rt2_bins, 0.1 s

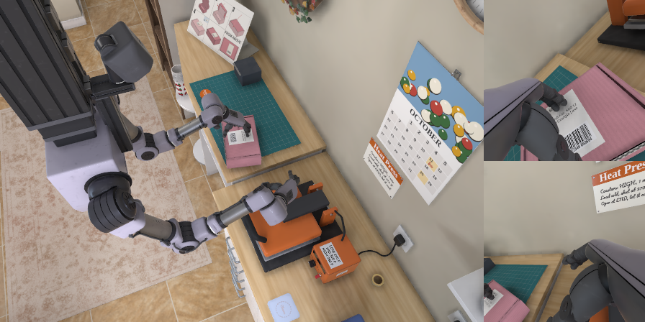R 583 -96 214, -9 78 -61, 100 9 -3, 96, tips 16 -12 123, 26 104 125, 5 106 125, -11 40 66, -27 38 60. L 520 250 100, -7 1 -100, -98 16 7, 89, tips 15 5 125, 25 -99 126, 5 -99 127, -11 -40 65, -27 -38 59. Base. Camera 249 -785 1497, 15 53 -83, 95 -31 -3

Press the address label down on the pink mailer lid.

0 128 128 128 128 128 128 0 128 128 128 128 128 128 128 128 128 128 128 128 128 128 128 130 128 128 128 128 127 0 128 127 128 128 128 128 128 129 128 128 128 128 128 128 128 128 128 128
